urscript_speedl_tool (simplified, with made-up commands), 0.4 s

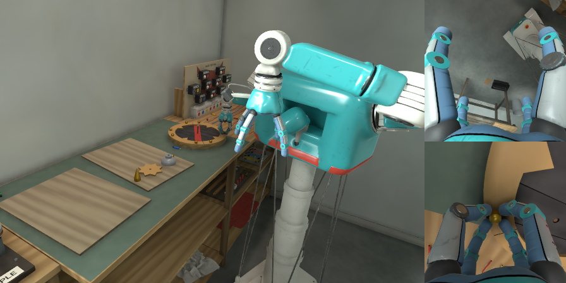R 112 609 1536, -1 100 1, -62 -1 79, 19, tips 0 -16 122, 16 0 122, 0 16 122, -15 0 122. L 131 261 618, 0 100 0, -65 0 76, 126, tips 0 73 123, 73 0 123, 0 -73 123, -73 0 123. Base. Camera 1504, 3 40 92, 100 -7 0

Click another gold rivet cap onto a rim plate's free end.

right: speedl(in_tool([-0.001, 0.002, -0.021, 0.00, 0.00, 0.00]), a=5)
right: rq_move(212)
right: set_thumb([0.000, -0.004, 0.002])
right: set_index([0.003, 0.000, 0.000])
right: set_middle([0.000, 0.000, 0.000])
right: set_ring([-0.003, 0.000, 0.001])
left: speedl(in_tool([0.000, 0.000, 0.000, 0.00, 0.00, 0.00]), a=5)
left: rq_move(0)
left: set_thumb([0.000, 0.000, 0.000])
left: set_index([0.000, 0.000, 0.000])
left: set_middle([0.000, 0.000, 0.000])
left: set_ring([0.000, 0.000, 0.000])
set_base([0.000, 0.000, 0.000])
